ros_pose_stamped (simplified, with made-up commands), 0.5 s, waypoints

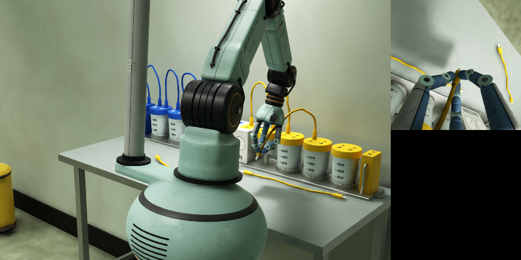R 447 169 135, -25 9 -96, -13 98 13, 8, tips 0 -10 145, 12 6 146, -11 7 145. Base. Camera -970 -802 676, 72 64 -27, 67 -75 0
pose: {position: {x: 0.4473, y: 0.1693, z: 0.1352}, orientation: {x: 0.073, y: -0.988, z: -0.055, w: 0.125}}
gripper: {position: 0.0080}
thumb: {thumb_x: 0.0000, thumb_y: -0.0098, thumb_z: 0.1451}
index: {index_x: 0.0116, index_y: 0.0062, index_z: 0.1459}
middle: {middle_x: -0.0111, middle_y: 0.0069, middle_z: 0.1454}
base: {forward: 0.0000, left: 0.0000, turn_left: 0.000}

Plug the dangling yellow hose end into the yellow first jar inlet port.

pose: {position: {x: 0.5236, y: 0.1674, z: 0.1969}, orientation: {x: -0.015, y: -1.000, z: 0.007, w: -0.008}}
gripper: {position: 0.0365}
thumb: {thumb_x: 0.0000, thumb_y: 0.0201, thumb_z: 0.1232}
index: {index_x: -0.0273, index_y: -0.0129, index_z: 0.1089}
middle: {middle_x: 0.0242, middle_y: -0.0157, middle_z: 0.1104}
base: {forward: -0.0001, left: 0.0001, turn_left: 0.000}
